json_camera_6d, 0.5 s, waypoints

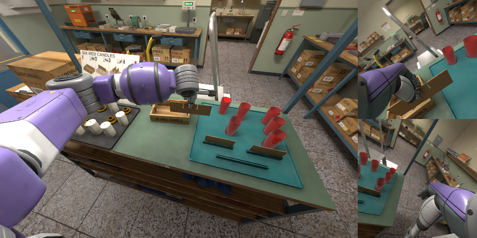R 516 106 176, 0 70 72, 56 -60 58, 96, tips 15 -12 123, 21 106 124, 4 106 125, -13 107 122. L 55 -64 558, 1 63 77, -16 76 -63, 0, tips 15 -41 124, 23 -53 125, 5 -53 125, -10 -43 56. Base. Camera 508, 0 -70 -72
{"right": {"position": [0.516, 0.106, 0.176], "rotation": [-0.829, -0.400, 0.391, 0.559, -0.597, 0.576], "gripper": 0.096, "thumb": [0.015, -0.012, 0.123], "index": [0.021, 0.106, 0.124], "middle": [0.004, 0.106, 0.125], "ring": [-0.013, 0.107, 0.122]}, "left": {"position": [0.055, -0.064, 0.558], "rotation": [0.987, 0.119, -0.107, -0.160, 0.764, -0.626], "gripper": 0.000, "thumb": [0.015, -0.041, 0.124], "index": [0.023, -0.053, 0.125], "middle": [0.005, -0.053, 0.125], "ring": [-0.010, -0.043, 0.056]}, "base": [0.000, 0.000, 0.000]}

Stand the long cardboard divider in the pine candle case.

{"right": {"position": [0.516, 0.106, 0.176], "rotation": [-0.829, -0.399, 0.391, 0.559, -0.596, 0.576], "gripper": 0.096, "thumb": [0.015, -0.012, 0.123], "index": [0.021, 0.106, 0.124], "middle": [0.004, 0.106, 0.125], "ring": [-0.013, 0.107, 0.122]}, "left": {"position": [-0.043, -0.115, 0.644], "rotation": [0.995, 0.076, -0.071, -0.104, 0.773, -0.626], "gripper": 0.000, "thumb": [0.017, -0.062, 0.115], "index": [0.021, -0.041, 0.120], "middle": [0.005, -0.044, 0.120], "ring": [-0.010, -0.043, 0.055]}, "base": [0.000, 0.000, 0.000]}
